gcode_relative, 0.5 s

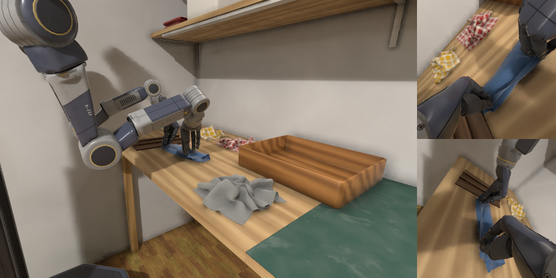R 476 -64 801, 1 4 -100, 37 93 4, 0, tips 15 39 125, 22 49 125, 7 50 127, -13 47 122, -28 49 109. L 474 107 796, -31 4 -95, -94 13 31, 0, tips 17 -45 125, 22 -56 127, 6 -47 125, -13 -47 122, -28 -48 110. Base. Camera 74 -766 1070, 56 78 -27, 81 -58 1

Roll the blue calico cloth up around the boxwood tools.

T1 G91 G1 X-0.7 Y-2.8 Z0.6 A0.0 B0.0 C0.0 S17.3
T1 M100 (thumb) -3.6 -41.0 13.8
T1 M100 (index) 1.7 33.1 9.0
T1 M100 (middle) -0.4 26.0 4.8
T1 M100 (ring) 0.0 16.2 -0.1
T1 M100 (little) -0.2 20.5 0.2
T2 G91 G1 X-4.0 Y0.3 Z0.3 A-0.1 B-2.8 C0.1 S16.1
T2 M100 (thumb) -3.1 46.6 14.8
T2 M100 (index) 1.1 -32.3 7.9
T2 M100 (middle) -1.3 -23.2 3.7
T2 M100 (ring) 0.0 -15.0 -0.1
T2 M100 (little) -0.4 -20.5 0.2
